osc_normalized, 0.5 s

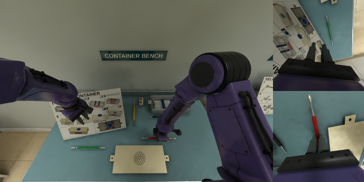R 354 -171 857, 0 -1 -100, -99 10 0, 10. L 421 250 1042, 0 0 -100, -82 57 0, 22. Base. Camera 131 -6 1537, 69 -6 -72, -9 -100 0

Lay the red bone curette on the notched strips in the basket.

[0.525, -0.346, 0.246, 0.003, -0.001, 0.028, 0.99, 0.000, 0.000, 0.000, 0.000, 0.000, 0.000, 0.53, 0.000, 0.000, 0.000]
